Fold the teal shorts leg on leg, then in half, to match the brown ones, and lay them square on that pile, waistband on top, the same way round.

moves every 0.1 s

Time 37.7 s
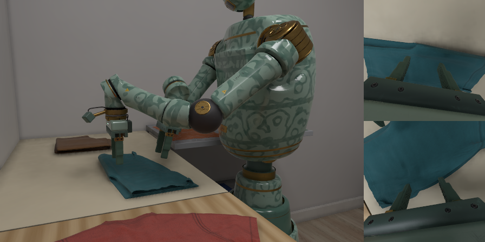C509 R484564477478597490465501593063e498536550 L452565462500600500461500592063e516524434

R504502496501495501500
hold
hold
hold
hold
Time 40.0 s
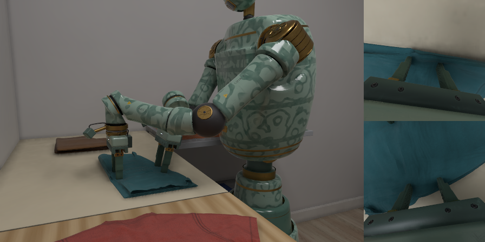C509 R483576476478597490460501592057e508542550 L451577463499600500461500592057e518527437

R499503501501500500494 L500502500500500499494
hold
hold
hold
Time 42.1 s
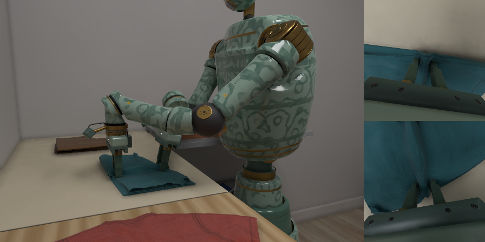C509 R483576476478597490460500592022e508542550 L451576463500600500461500592022e518527437

hold
hold
L500502500
R500503501501500500493 L500502500500500500493
hold
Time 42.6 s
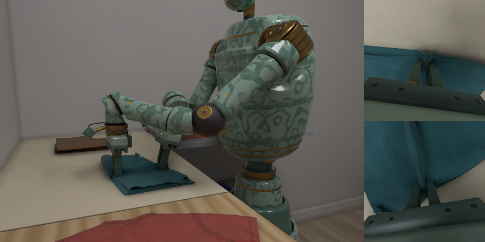C509 R483576476478597490460501592015e508542550 L451576463499600500461500592016e518527437

hold
hold
R500503501501500500494 L501503500500500499492
hold
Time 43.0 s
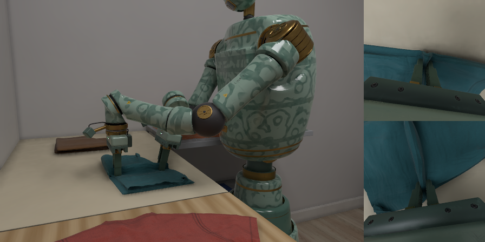C509 R483576476478597490460500592010e508542550 L451576463500600500461500592010e518527437

hold
R500503500500500500500 L501503499500500500500
R500503501500500500495 L501504499500500500495
R500503501500500500495 L501504499500500500495
hold
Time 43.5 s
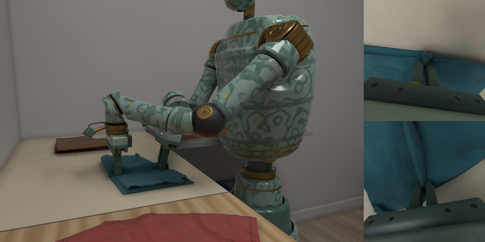C509 R483576476477597490460501592008e508543550 L451576463499600500461499592007e518527437

hold
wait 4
R500499501 L501499499
R500496501 L501495499
R500492500 L500490499
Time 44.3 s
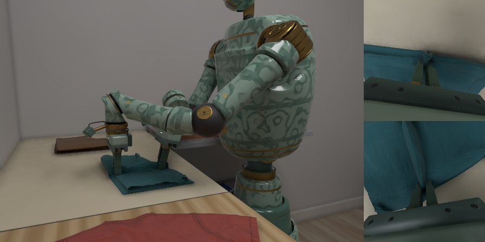C509 R483575476478597490460500592008e508542550 L451575463500600500461500592007e518527436

R501488500 L500485500
R500484500 L500483500
R500483500500500501500 L500482500499500501500
R499481500 L500481500
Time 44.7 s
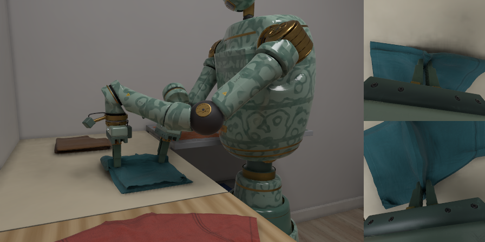C509 R483568476477597490460500592008e504540550 L451568463498600500461500592007e517526435

R500480500500500502500 L500480500499500501500
R499479500499500502500e484489499 L499479500499500502500
R499479500499500502500 L499479500499500502500
R499478500499500502500 L499478500499500502500
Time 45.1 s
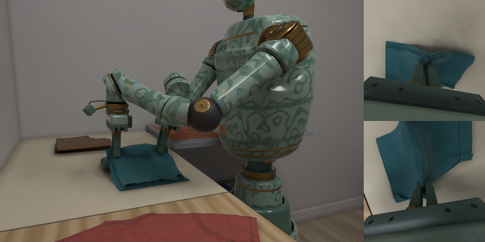C509 R482560476474596489460500592008e498536549 L451559463496600498461500592007e516523433

R500478499 L499478499499500502500
R499479499499501502500 L499479499499500502500
R499479499 L499480499499500502500
R498479499499500502500 L498480499499500502500e494485491
